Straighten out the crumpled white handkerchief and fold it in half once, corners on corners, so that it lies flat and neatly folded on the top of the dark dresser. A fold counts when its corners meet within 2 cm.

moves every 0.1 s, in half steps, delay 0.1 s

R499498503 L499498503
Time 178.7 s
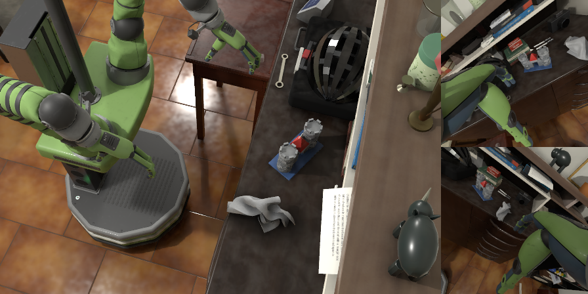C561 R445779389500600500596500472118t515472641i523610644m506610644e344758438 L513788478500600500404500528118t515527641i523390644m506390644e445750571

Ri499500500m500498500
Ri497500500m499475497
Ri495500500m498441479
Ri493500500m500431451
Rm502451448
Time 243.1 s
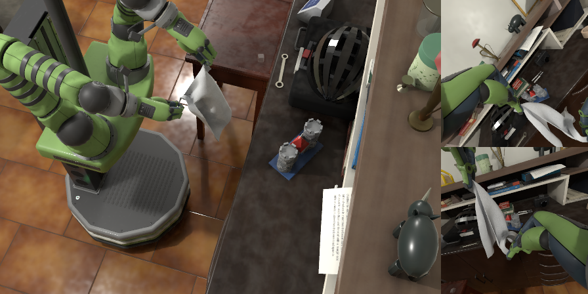C561 R476788441544570556582494443000t516532646i515546646m506537569e346756468 L497747447536593509421525556000t516472647i515457644m507463569e443757534

Rt502533495i507466480
Rt501521498i504479487m500498501
Rt499500501i501501496m500497507
Rt499488500i500516498m500498506
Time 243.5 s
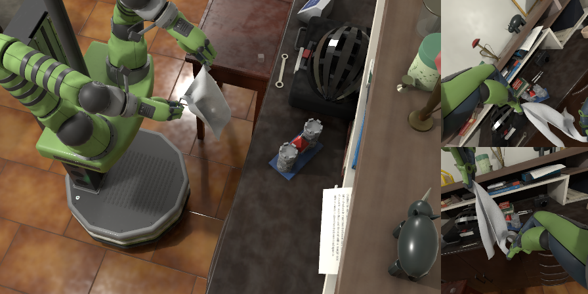C561 R476788441544570556582494443000t516532646i515547646m506536570e346756468 L497747447536593509421525556000t516472647i515457644m507463568e443757534

Rt499484500i500517498
Rt498485500i500517500m500500503
Rt498494500i500506500m500500503
Rt499498500i500500501
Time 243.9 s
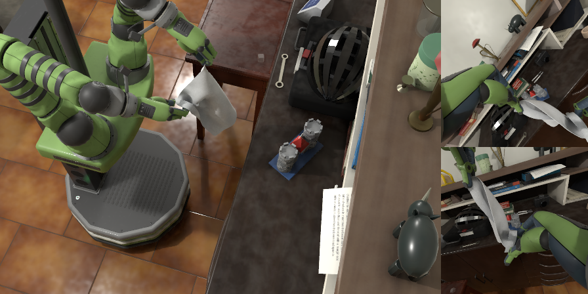C561 R476788441544570556582494443016t516519647i515565643m506534575e346756468 L497747447536593509421525556000t516472647i515457645m507463568e443757534

Rt499502500i500499500m501500506
Rt499509500i500493498m501500503
Rt499515500i501488496m501500498
Rt499512500i501491497m500500496
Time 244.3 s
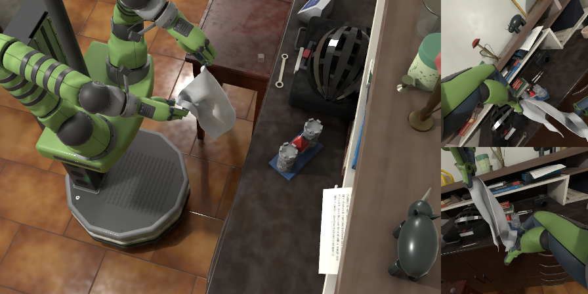C561 R476788441544570556582494443010t517522647i515561642m506534577e346756468 L497747447536593509421525556000t516472647i515457645m507463568e443757534

R498498501t498506500i500496500
R492496491m500500496
R484494477t498499500i499501502m501500496
R472492454i500501501
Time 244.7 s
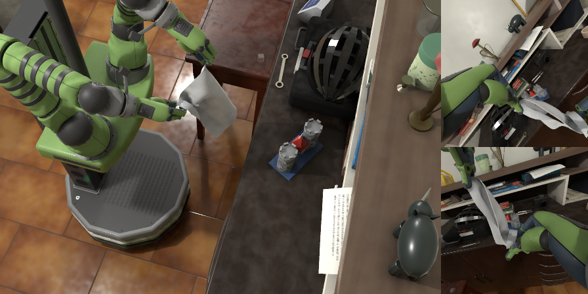C561 R475788440544570556582494443000t516530647i515555642m506535573e346756468 L497747447536593509421525556000t516472647i515457645m507463568e443757534

R462490436m501500499
R455490426i500501501m500499501
R455490426t499499500m500499502
R463490441i500501501m500499503
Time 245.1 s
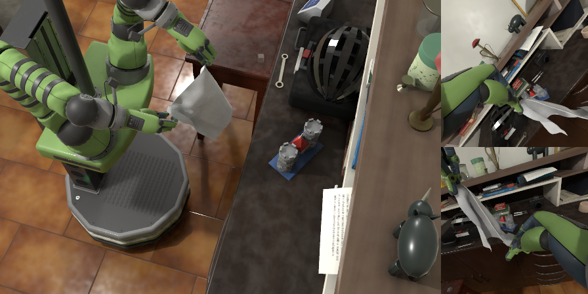C561 R469787429544570556582494443001t516529647i515556643m506534574e345757466 L497747447536593509421525556000t516472647i515457645m507463568e443757534

R472492459t499490499i500506500m500500503e506498494
R485496478t498490499i500507500
Rm500500503
hold
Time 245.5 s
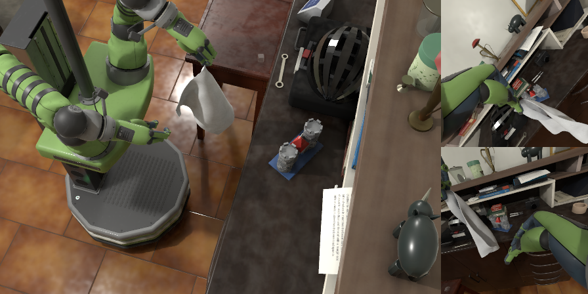C561 R464786422544570556582494443012t516521647i515562643m506534576e345756464 L497747447536593509421525556000t516472647i515457645m507463568e443757534

Rm501500503
hold
Rm500500503
Rm500500503
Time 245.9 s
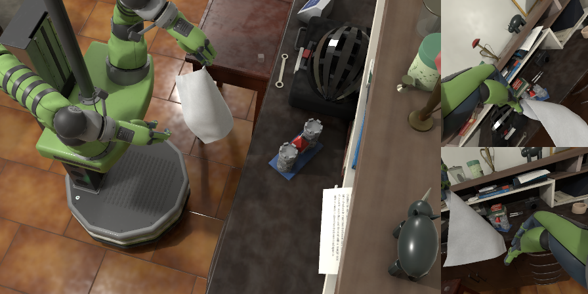C561 R464786422544570556582494443014t517520647i515564644m506534577e345756464 L497747447536593509421525556000t516472647i515457645m507463568e443757534

hold
R500498507m500500503
hold
Rt499498499m500500503
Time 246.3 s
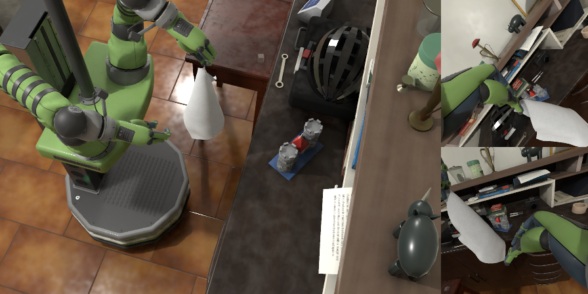C561 R465786422544570556582494443014t516520647i515564644m506534578e345756464 L497747447536593509421525556000t516472647i515457645m507463568e443757534

Rm500500503
hold
hold
hold
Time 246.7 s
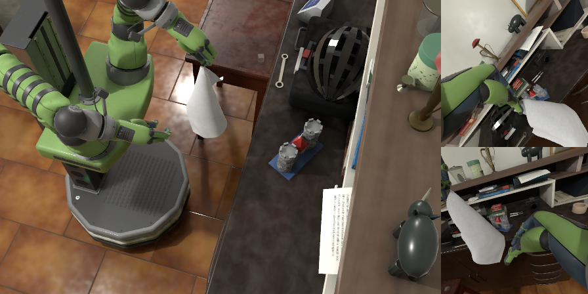C561 R465786422544570556582494443013t516521647i515564644m506534580e345756464 L497747447536593509421525556000t516472647i515457645m507463568e443757534

Rm500500502
hold
hold
hold
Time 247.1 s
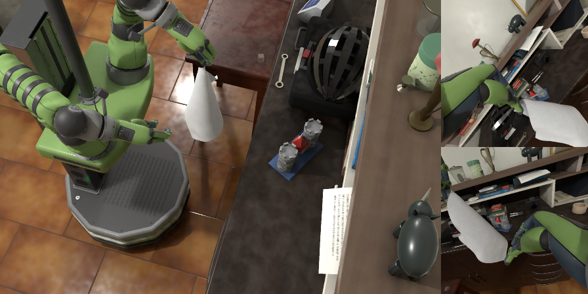C561 R465786422544570556582494443013t516521647i515564644m506534580e345756464 L497747447536593509421525556000t516472647i515457645m507463568e443757534

hold
hold
hold
hold
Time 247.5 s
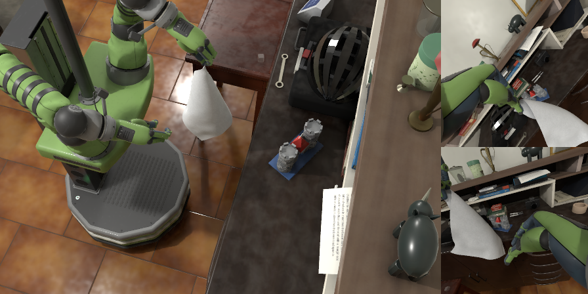C561 R465786422544570556582494443013t516521647i515564644m506534581e345756464 L497747447536593509421525556000t516472647i515457645m507463568e443757534

hold
hold
Rm500500502
hold
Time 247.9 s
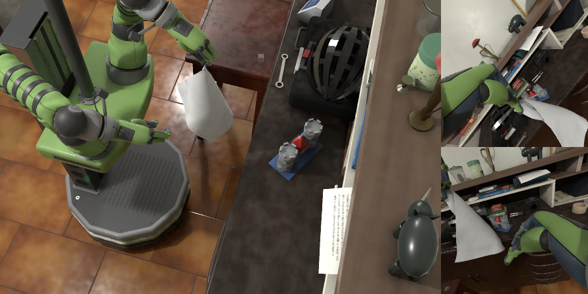C561 R465786422544570556582494443013t516521647i515564644m506534581e345756464 L497747447536593509421525556000t516472647i515457645m507463568e443757534

hold
hold
Rt499497498
hold
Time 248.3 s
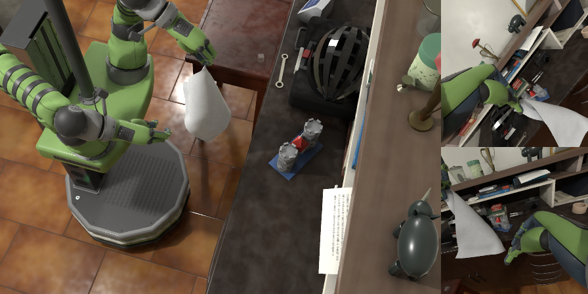C561 R465786422544570556582494443013t516521647i515564644m506534581e345756464 L497747447536593509421525556000t516472647i515457645m507463568e443757534

hold
hold
hold
hold
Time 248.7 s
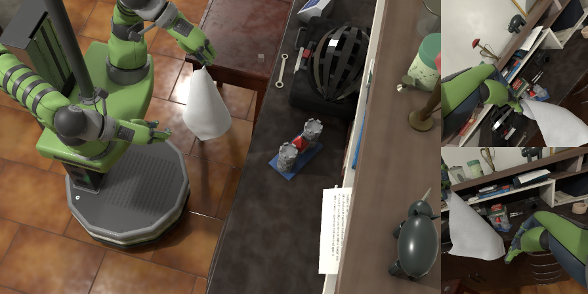C561 R465786422544570556582494443011t517523647i515564644m506534582e345756464 L497747447536593509421525556000t516472647i515457645m507463568e443757534

hold
hold
hold
hold
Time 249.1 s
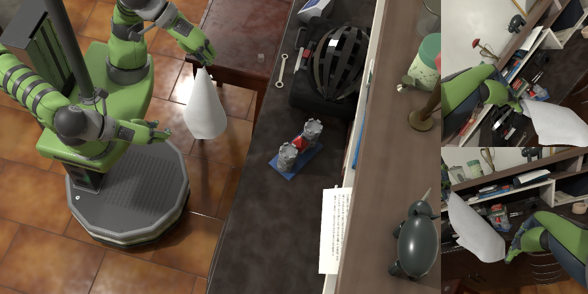C561 R465786422544570556582494443011t517523647i515564644m506534582e345756464 L497747447536593509421525556000t516472647i515457645m507463568e443757534

hold
hold
hold
hold
